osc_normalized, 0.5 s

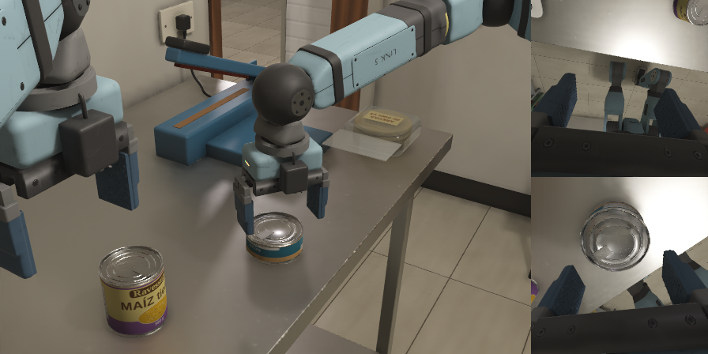R 567 -136 72, -1 0 -100, -58 -81 1, 94. L 547 221 266, 0 0 -100, 0 -100 0, 94. Camera 215 469 521, 46 -74 -49, -85 -53 0

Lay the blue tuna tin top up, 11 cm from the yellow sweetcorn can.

[0.107, -0.066, -0.275, 0.007, -0.012, -0.016, -1.00, 0.000, -0.001, 0.000, 0.000, 0.000, 0.000, -1.00]
